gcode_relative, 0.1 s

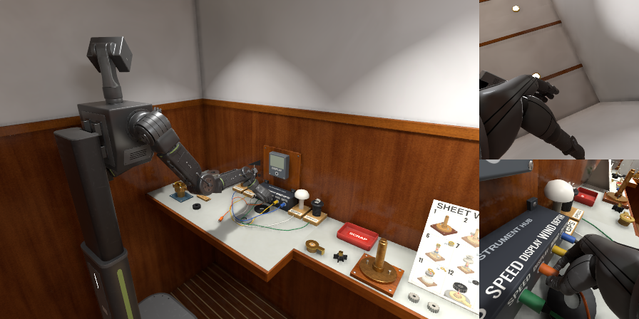R 605 -340 45, 47 6 -88, -1 -100 -7, 4, tips 15 28 104, 13 51 106, 6 37 53, -9 36 47, -18 35 43. L 353 200 487, 52 50 70, 6 79 -61, 81, tips 13 10 103, 18 -89 104, 3 -90 105, -11 -90 102, -24 -88 86. Base. Camera -416 -1002 731, 72 60 -35, 63 -78 -3

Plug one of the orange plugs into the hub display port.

T1 G91 G1 X0.1 Y-0.4 Z1.1 A0.0 B0.0 C0.0 S0.5
T1 M100 (thumb) 0.0 -3.1 1.0
T1 M100 (index) -0.4 4.6 1.5
